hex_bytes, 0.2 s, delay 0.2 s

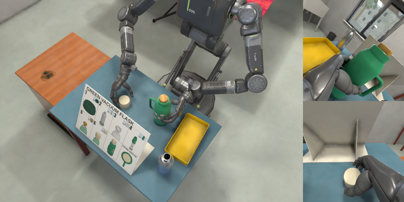R -128 1134 691, 30 82 -49, -85 0 -52, 78, tips 15 0 124, 21 93 126, 4 93 125, -12 93 122, -28 94 108. L 75 1085 592, -98 18 -11, -12 0 99, 75, tips 15 -3 125, 21 -93 125, 4 -94 125, -12 -95 122, -27 -92 108. Base. Camera 1926, 2 86 51, 100 -2 0

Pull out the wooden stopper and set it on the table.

9F576A76C7F574A78F34E8008008008008008008008008008008008008008008008008008008008008005DF800800800800800800800800800800800800800800800800800800
